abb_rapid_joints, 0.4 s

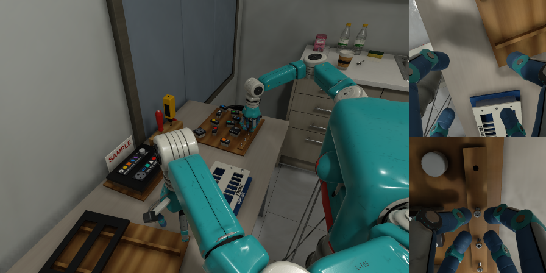R joints 50 88 -58 111 -91 76 95, 396 -438 58, 0 0 -100, -50 86 0, 22, tips 0 -18 123, 17 0 124, 0 18 124, -18 0 123. L joints 89 62 -63 92 -79 102 74, 491 270 247, -1 -1 -100, 91 40 -1, 76, tips 0 45 123, 44 0 123, 0 -45 123, -44 0 123. Torso joints 401. Base. Camera 349 615 757, 20 -78 -59, -97 -25 0
T_ROB_R: MoveAbsJ [49.8,88.4,-57.8,110.9,-90.8,76.3,94.8], vmax, fine, tool0;
T_ROB_R: g_MoveTo 22.2;
T_ROB_R: Set_thumb [0.0,-17.8,123.4];
T_ROB_R: Set_index [17.5,0.0,123.7];
T_ROB_R: Set_middle [0.0,17.8,123.7];
T_ROB_R: Set_ring [-17.8,0.0,122.9];
T_ROB_L: MoveAbsJ [89.0,62.4,-62.9,91.7,-79.0,102.0,74.1], vmax, fine, tool0;
T_ROB_L: g_MoveTo 76.3;
T_ROB_L: Set_thumb [0.0,44.9,123.2];
T_ROB_L: Set_index [44.1,0.0,123.1];
T_ROB_L: Set_middle [0.0,-44.8,123.1];
T_ROB_L: Set_ring [-44.3,0.0,123.2];
Set_torso [401.1];
Set_base [0.0,0.0,0.0];

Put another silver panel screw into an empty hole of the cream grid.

T_ROB_R: MoveAbsJ [49.5,88.0,-58.1,110.9,-91.3,76.0,95.1], vmax, fine, tool0;
T_ROB_R: g_MoveTo 22.0;
T_ROB_R: Set_thumb [0.0,-17.9,123.4];
T_ROB_R: Set_index [17.6,0.0,123.7];
T_ROB_R: Set_middle [0.0,18.0,123.6];
T_ROB_R: Set_ring [-17.9,0.0,122.8];
T_ROB_L: g_MoveTo 76.5;
T_ROB_L: Set_thumb [0.0,44.2,123.0];
T_ROB_L: Set_index [44.4,0.0,123.1];
T_ROB_L: Set_middle [0.0,-45.1,123.1];
T_ROB_L: Set_ring [-44.6,0.0,123.2];
Set_base [0.2,0.0,0.0];
